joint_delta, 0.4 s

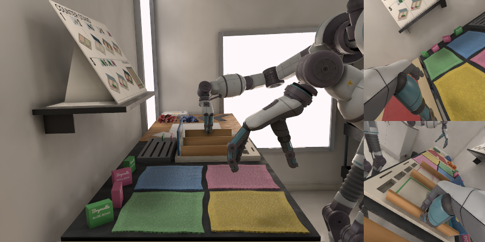R joints 61 57 -51 80 104 -76 -81, 663 -396 77, 2 -1 -100, -1 100 -1, 3, tips 20 47 153, 29 70 154, 6 70 154. L joints 11 46 24 116 50 -83 3, 553 549 196, -1 1 -100, -100 0 1, 119, tips 21 14 152, 30 -130 154, 6 -130 154. Torso joints 527. Base. Camera 703 1245 434, 7 -98 -18, -100 -6 -4

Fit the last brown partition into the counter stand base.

R497497499496498503496497t504527490i499481492m501490496 L501500500500500500501500 B500500500
